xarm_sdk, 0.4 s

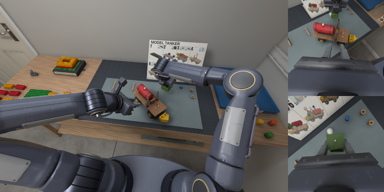R 606 -71 925, 38 -25 -89, -55 -84 0, 49. L 371 93 1024, 55 -44 -71, -63 -78 0, 27. Base. Camera 47 11 1501, 61 8 -79, 12 -99 0
right.set_servo_cartesian([605.5, -70.6, 925.3, -179.8, -27.2, -33.2])
right.set_gripper_position(380)
left.set_servo_cartesian([371.1, 93.0, 1024.3, 179.9, -45.0, -38.7])
left.set_gripper_position(211)
base.move(0.0, 0.0, 0.0)

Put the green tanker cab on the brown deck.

right.set_servo_cartesian([545.0, -111.3, 986.6, -180.2, -26.9, -1.9])
right.set_gripper_position(303)
left.set_servo_cartesian([370.9, 92.2, 1024.4, 180.0, -44.9, -38.8])
base.move(-0.1, -0.1, 0.0)
